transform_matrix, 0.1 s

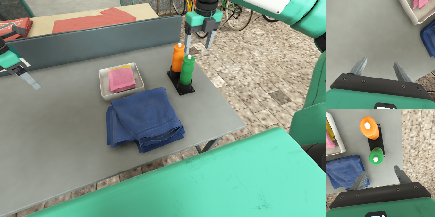R 559 -310 244, 0 -1 -100, 2 -100 1, 80. L 638 331 184, -1 -1 -100, -78 -62 1, 81. Base. Camera 125 -22 540, 55 -18 -82, -32 -95 0
right matrix: 1.000 0.017 -0.003 0.559 0.017 -1.000 -0.009 -0.310 -0.003 0.009 -1.000 0.244; gripper: 0.080
left matrix: 0.623 -0.782 -0.006 0.638 -0.782 -0.623 -0.009 0.331 0.003 0.011 -1.000 0.184; gripper: 0.081
base: 0.000 0.000 0.000

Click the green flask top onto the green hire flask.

right matrix: 1.000 0.017 -0.005 0.525 0.017 -1.000 -0.008 -0.330 -0.005 0.008 -1.000 0.254
left matrix: 0.623 -0.782 -0.006 0.637 -0.782 -0.623 -0.009 0.330 0.003 0.010 -1.000 0.185
